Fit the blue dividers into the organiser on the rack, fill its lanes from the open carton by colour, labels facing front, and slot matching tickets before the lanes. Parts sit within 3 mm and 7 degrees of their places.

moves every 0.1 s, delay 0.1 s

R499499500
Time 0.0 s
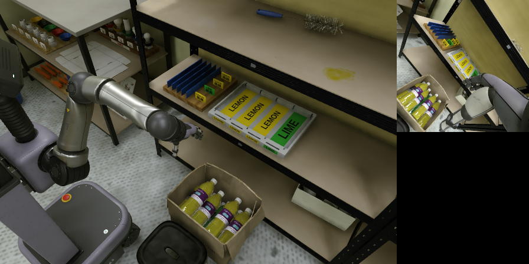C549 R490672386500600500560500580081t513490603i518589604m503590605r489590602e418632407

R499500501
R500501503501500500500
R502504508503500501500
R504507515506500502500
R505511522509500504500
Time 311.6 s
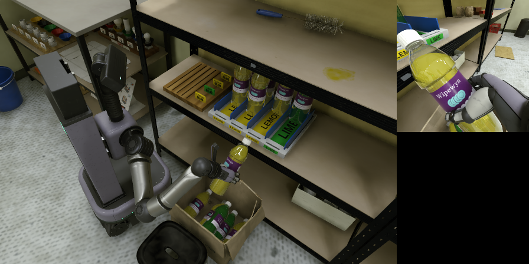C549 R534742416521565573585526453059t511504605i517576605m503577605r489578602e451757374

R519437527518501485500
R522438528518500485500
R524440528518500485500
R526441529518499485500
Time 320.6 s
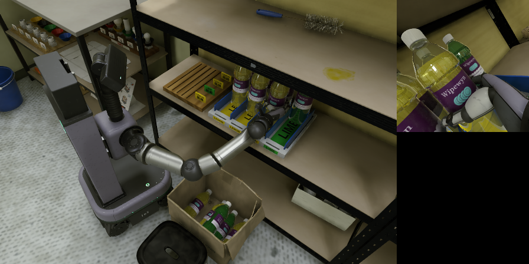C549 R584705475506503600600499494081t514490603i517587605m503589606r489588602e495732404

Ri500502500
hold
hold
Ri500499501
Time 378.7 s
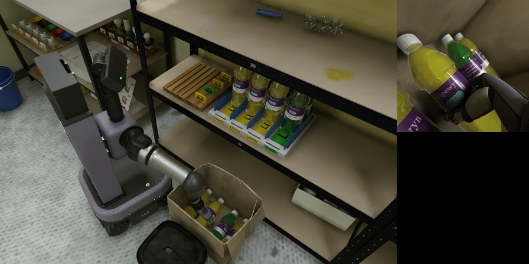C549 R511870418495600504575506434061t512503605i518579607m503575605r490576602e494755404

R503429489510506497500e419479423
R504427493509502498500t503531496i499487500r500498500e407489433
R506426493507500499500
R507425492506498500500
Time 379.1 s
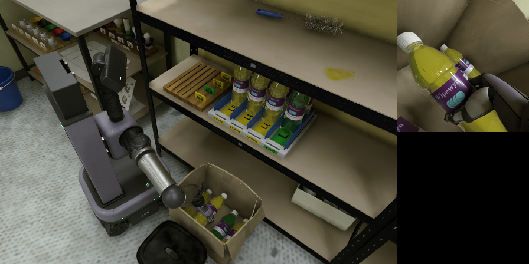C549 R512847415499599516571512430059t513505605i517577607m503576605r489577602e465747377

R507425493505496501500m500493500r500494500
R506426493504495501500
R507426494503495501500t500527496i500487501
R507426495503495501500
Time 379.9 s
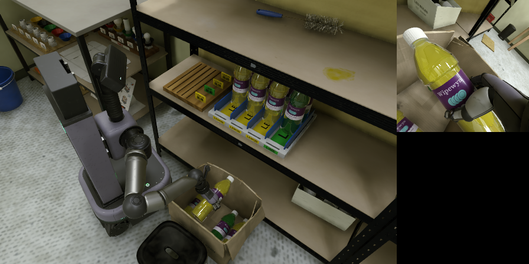C549 R516804411495597525575520438059t514506605i517578606m503578606r489578602e440741370

hold
R501487500
hold
Rt498527496r501494500
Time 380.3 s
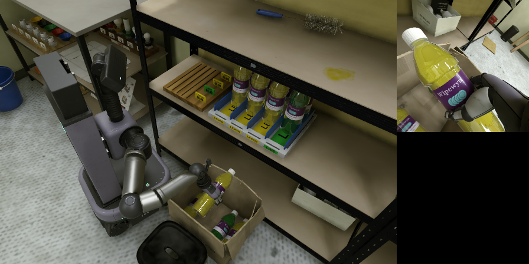C549 R517792411493596528577523440059t514506605i517578606m504578606r489578602e438741370

hold
R500491501501499499500
R500480503504497498500
R501463506508494497500
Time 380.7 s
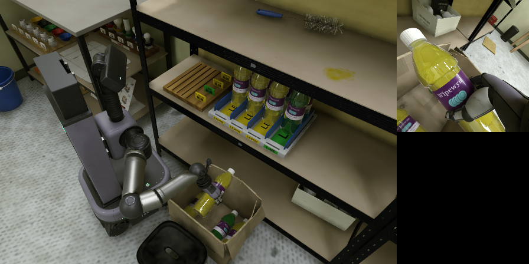C549 R517791411493596528577523441059t512506605i517578606m504578605r490579602e437742370

R501447510512491495500
R501435512515488494500
R501427513517487494500
R501424514519487493500
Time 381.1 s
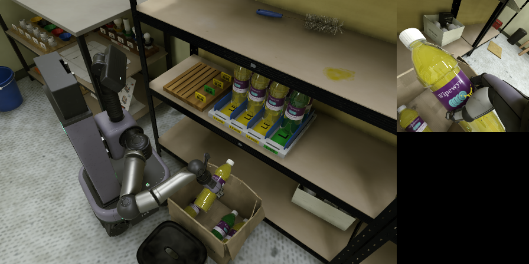C549 R517776414495591540584526452059t511506605i517578606m504578605r490579602e435745370

R501424516519487493500
R501425519520487493500t502527496i500488501m500491500
R501426523520488493500e527501502
R501429527521489493500e529498503
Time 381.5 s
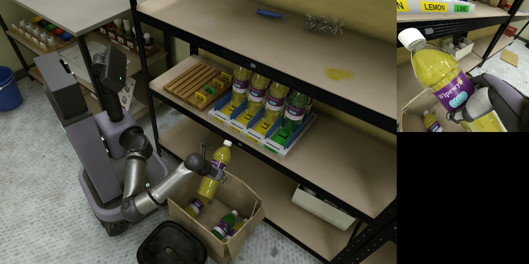C549 R518752420494581558591528470059t510507605i517578606m504578606r490579602e441747371

R501431531522491492500e530497504
R502435535523492492500t504527496r500492501e532496506
R502437539524493492500e531497506
R503441544524495492500e530496507
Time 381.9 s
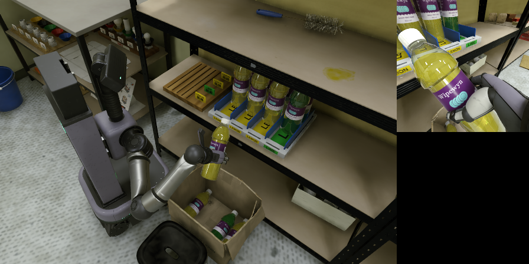C549 R519730431493565576596525487059t510507605i517578606m504578606r489579602e451746372

R503445548525496493500e527494507
R503447551525497493500
R504449553525497493500t504527496m500491499r501494500
R505451554525497493500
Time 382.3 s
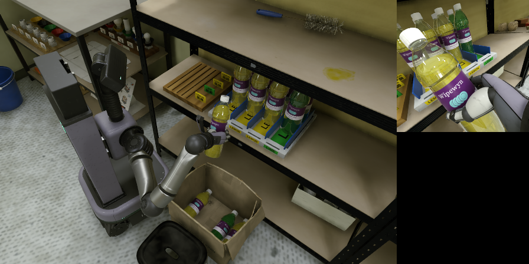C549 R520712447494542590598519497059t511507605i517578606m503578606r489579602e460744375

R507453556525496492500
R511455557523494491500
R517459559520491489500
R525469558516490490500
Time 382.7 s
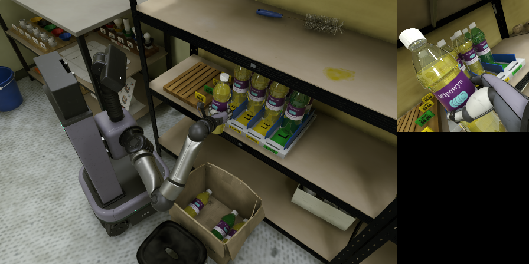C549 R523697465492518598599510507059t511506605i516578606m503578605r489579602e471740380

R530482555511491491500t506527496r500493501
R530498546
R525514534
R518522522
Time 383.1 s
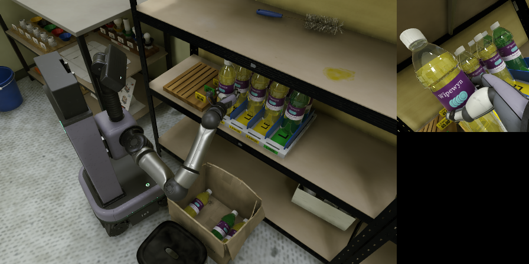C549 R532692482483507598599500517059t512506605i516578606m503578605r489579603e482736388

R512522512500500499500
R507515506
R503507502
hold
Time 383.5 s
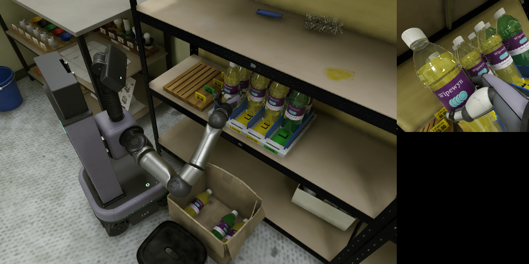C549 R536699486483507598599499517059t512506605i516578606m503578605r489579603e482737388

hold
hold
hold
hold
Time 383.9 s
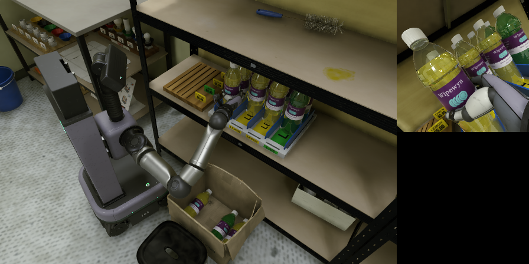C549 R536700486483507598599499517059t512506605i516578606m503578605r489579603e482737388

R498497500t503527496m500492500r501495500
R497496500
hold
hold
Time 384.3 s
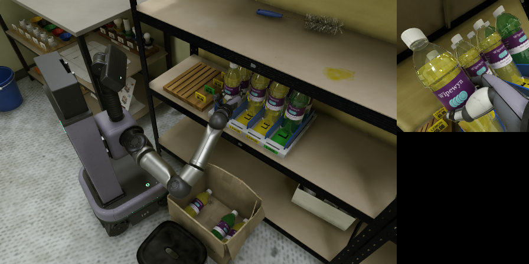C549 R536700486483507598599499517059t511506605i516578606m502578606r489579602e482737388

hold
hold
R499500502500500501500
R500504505500499502500
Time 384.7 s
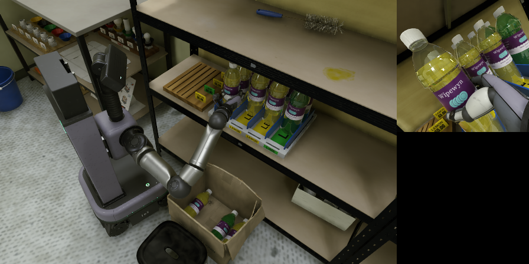C549 R536700486483507598599499517059t511506605i516578606m502578606r489579602e482737388

R500508505
R500510504500499502500
R499510502
R499509501t504521498i501491501m501493500
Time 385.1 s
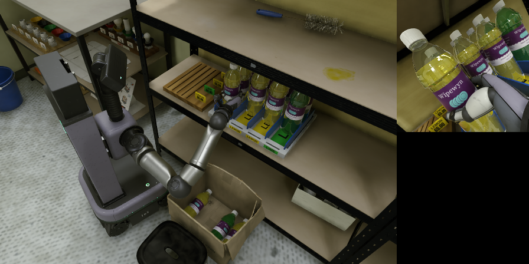C549 R536703487482506598598502518059t511506605i516578606m502578606r489579602e482737388

Rt501507500i500497500m500498500r500498500
R499501500t500499500i500501500m500501500r500501500
Rt500498500i500502500m500502500r500502500
Rt501498500i500502500m500503500r500503500
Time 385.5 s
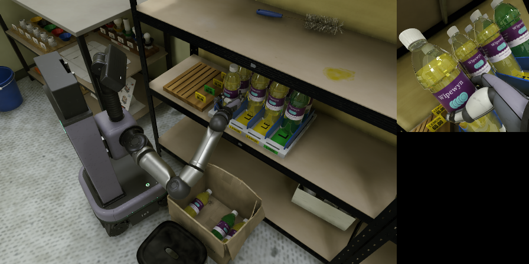C549 R536705487482506598598502518063t510503605i516580606m502579606r488580602e481738387

Rt501498500i500503500m500504500r500504500
Rt502487498i501506499m500510500r501509500
Rt503485497i502507498r501506500
Rt502489498i502505498m501505499r501505500
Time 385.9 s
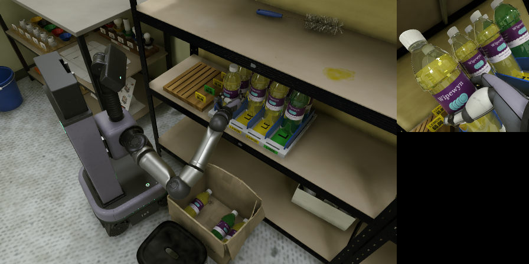C549 R536705487482506598598502518078t511496604i516587605m502587606r489588602e481738387

Rt501497499i502504498
hold
Rt500501501
Ri501504498
R500500501
hold
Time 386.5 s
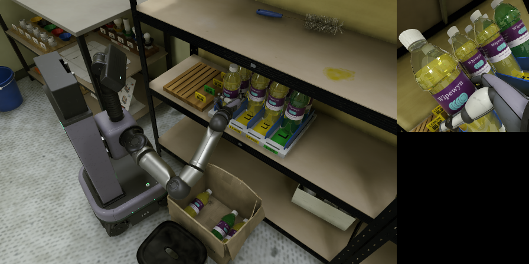C549 R536705487482506598598502518081t512489603i518589604m503589605r490590602e481738387

hold
hold
R500499496i500503499
R501499490
R503498478i500501499
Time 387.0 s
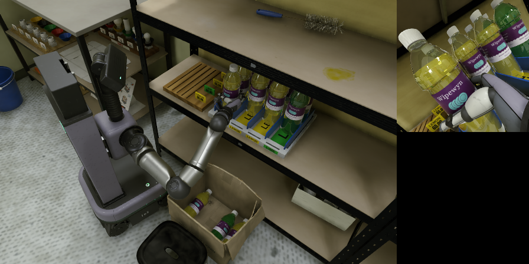C549 R537705486482506598598502518081t512489603i518591604m503589605r490590602e481738387

R504497466499500500500i499499500
R499495454494501502500i499498501
R490494447488501504500
R482498444482501506500
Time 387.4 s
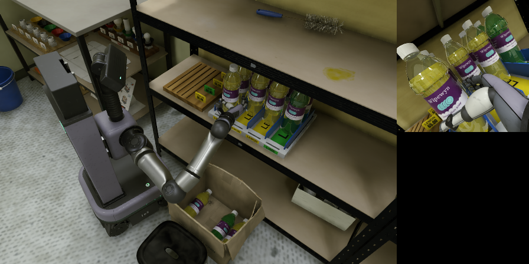C549 R537704476482509598598504517081t512489603i518590604m503589605r490590602e477739384

R479505444479502508500
R478516445478503510500
R479525447478505511500
R481533449478505512500e473504485
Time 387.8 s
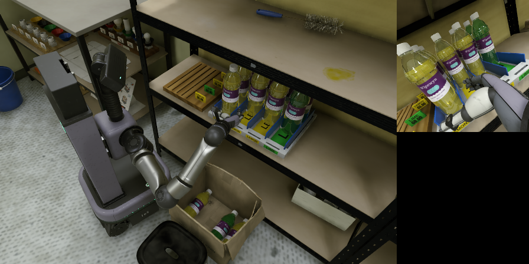C549 R531707458483529594598516512081t512489603i517589604m503589605r490590602e471741380

R482539451478506512500e471501486
R483543453478506512500
R484546455478506512500
R485549458478506512500
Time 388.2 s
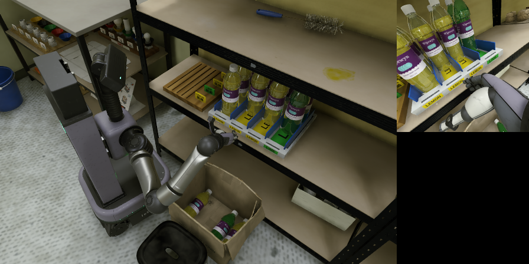C549 R525722440484550585595532499081t512489603i517589604m503589605r490590602e459743374

R486551460478507512500
R486554463478507512500e470500492
R487556465479507513500e473497494
R488558467479507513500e474496495
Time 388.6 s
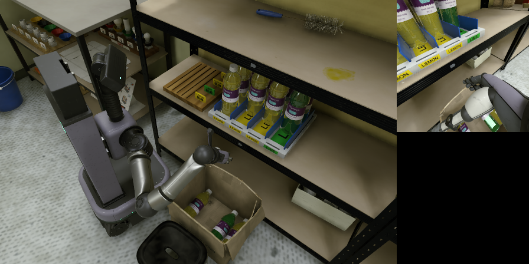C549 R520740427483567572589542483081t512489603i517589604m503589605r490590602e450744372

R489559469479506513500e476495496
R489560471478506512500
R490562473478507512500
R490563474478507512500
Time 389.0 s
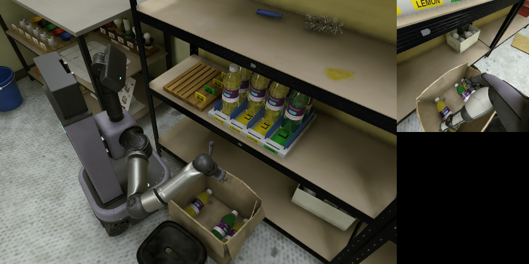C549 R516760416477579557581548466081t512489603i517589604m503589605r490590602e443742371

R491562475479507512500
R492553478482506510500
R493542482486504508500e498491500
R495526489491502505500e499493500
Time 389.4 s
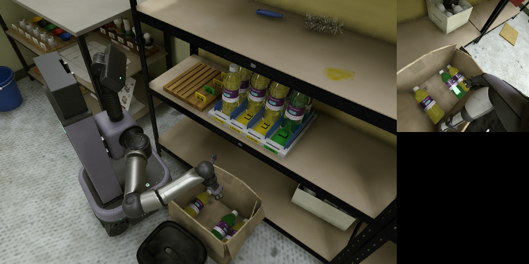C549 R514777409471586543573549452081t512489603i517589604m503589605r490590602e441740370

Re499493500
hold
hold
hold
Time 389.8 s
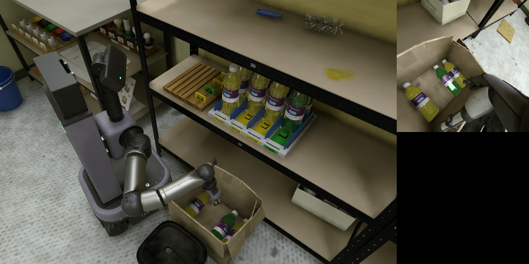C549 R513782407469587538570548448081t512489603i517589604m503589605r490590602e441738370

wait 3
R501499500
hold
hold
R501500501
hold
hold
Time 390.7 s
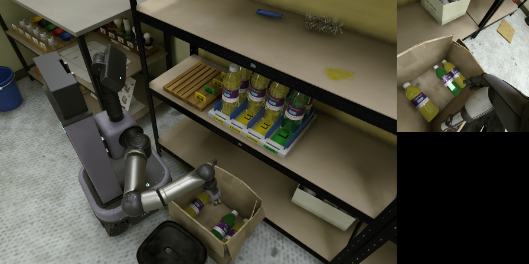C549 R513782407469587538570548448081t512489603i517589604m503589605r490590602e441738370

hold
R498509503500500501500t500506501i500495501m500495500r500495500
R496521506500500502500
R494538510501500504500t500504501m500499500r500495500
R492550514501500505500i500499500m500498500
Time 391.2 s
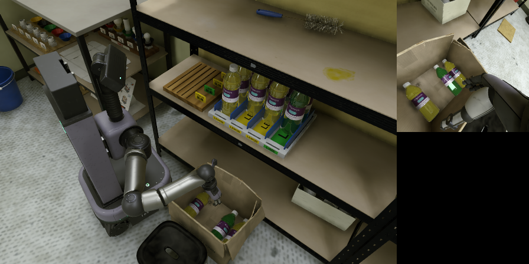C549 R513786408467587538570549448078t513494604i517584605m503585605r490586603e441738370

R491559516502501506500
R490563517502500506500
R489564517502500506500
R489564517502500506500
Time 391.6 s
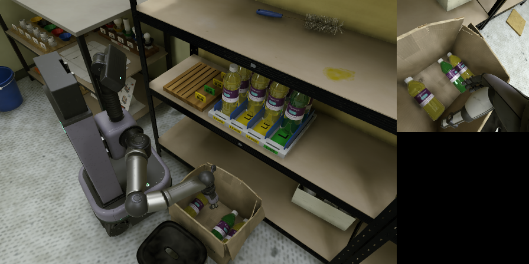C549 R510802412463584540567554449077t513494604i517584605m503584605r490585602e444739371

R489564517502500506500
R490564517501500506500
R490564517501500506500
R490564517501500506500
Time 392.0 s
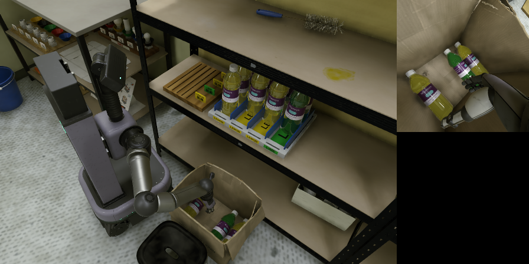C549 R507822418457580542563560450077t513494604i517584605m503584605r490584602e453741372

R489564516502500506500
R489564516502500506500
R490563516502500506500
R491560516501500505500
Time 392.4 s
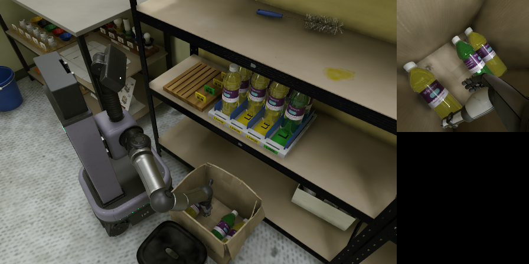C549 R503843423451576543558565452077t513494604i517584605m503584605r490584602e468744378

R493551514501500505500
R494539511501500504500
R497524507
R499512504
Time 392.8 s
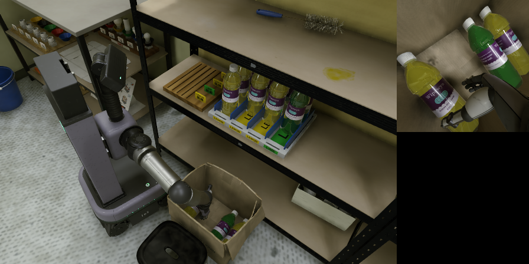C549 R500862428446571545554570453077t513494604i517584605m503584605r490584602e485750391

R500504502
hold
hold
hold
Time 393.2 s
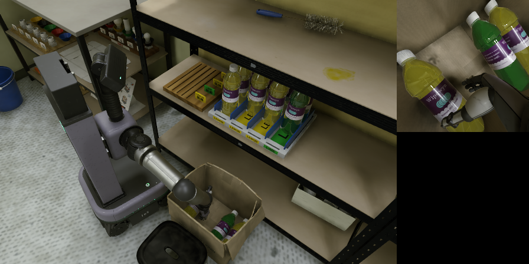C549 R500864429446571545553570453077t513494604i517584605m503584605r490584602e486750392

R494506505500500499500
R488513509499499498500e505507507
R484518512
R485518512
R487517511
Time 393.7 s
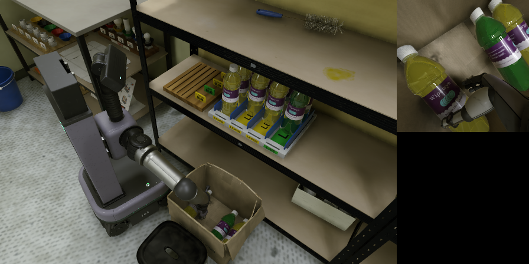C549 R497867431446572544555569453077t513494604i517584605m503584605r490584602e487752394

R489514509t500504500i500495500m500495500r500497500
R492510506t500512500i500488500m500489500r500489500
R495506504t500508501i500496501m500497500r500493500
Rt501517501i500491501m500495500r500497500
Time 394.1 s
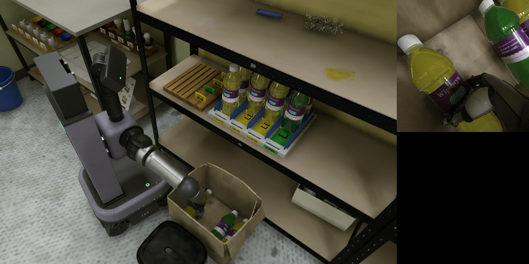C549 R494872434447572544555569453068t513499604i517579605m503580605r490580602e490756399

R497501502t501531499i500485501m500493500r500497500
Rt502533498i500484501m500491500r500496500
Rt502534497i500482500m500489500
Rr500495500
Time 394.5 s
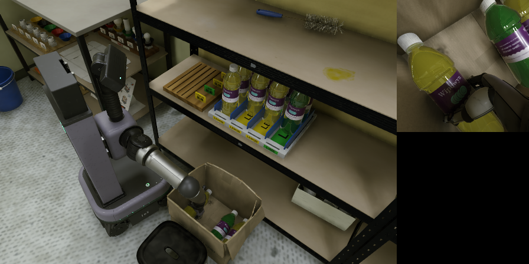C549 R493873434447572544555569453064t513502605i518578606m503579605r490579602e490756399

R499500500r500494500
R502495497497500496500t502531496
R506491492494500492500
R511490488490501487500
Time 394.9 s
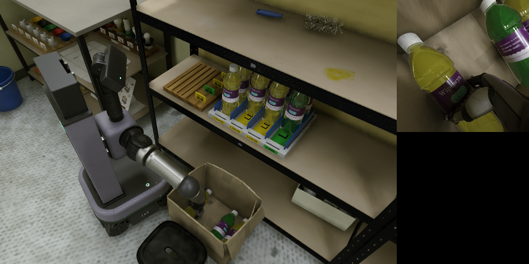C549 R493872434448574543556568453061t513504605i518577606m503578605r490578602e490755398

R515491486488501484500
R516493485487501481500t500528496i499481499m500489499r500494501
R516495485486500480500
R516493485486500479500
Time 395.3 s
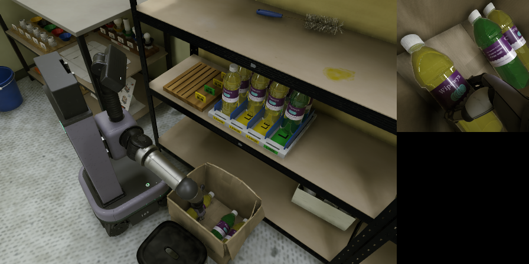C549 R497871430459585534565553445061t514505605i518578606m503578605r489578602e488754396

R515494486486500480500
R512497489490501484500t498528496r501495500
R508505493493501489500t498521498i500486500m501492499r501497500
Rt499507500i500496500m500497500r500499500
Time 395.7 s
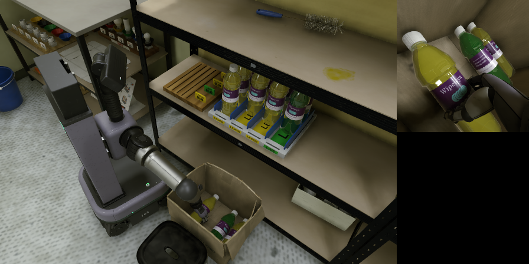C549 R503871424480596520574528439061t514504605i517577606m503578605r489578603e488756397

Rt500499500i500501500m500501500r500501500
Rt501499500i500503500m500503500r500503500
Rt501499500i500504500m500504500r500504500
Rt500499500i500505500m500505500r500505500
